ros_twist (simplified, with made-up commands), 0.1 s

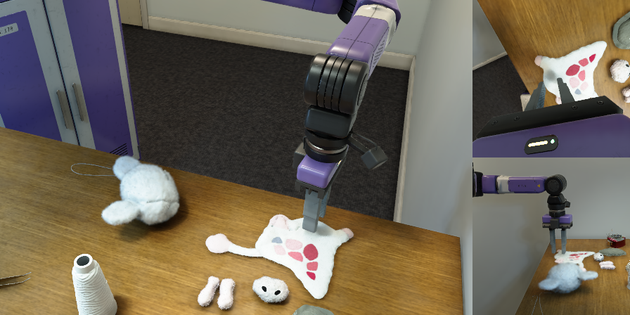R 730 -97 29, 0 0 -100, 19 -98 0, 30. Camera 977 -620 601, -49 61 -62, 77 64 1

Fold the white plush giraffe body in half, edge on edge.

twist: {linear: {x: 0.003, y: 0.001, z: -0.026}, angular: {x: 0.00, y: 0.00, z: 0.00}}
gripper: {position: 0.030}
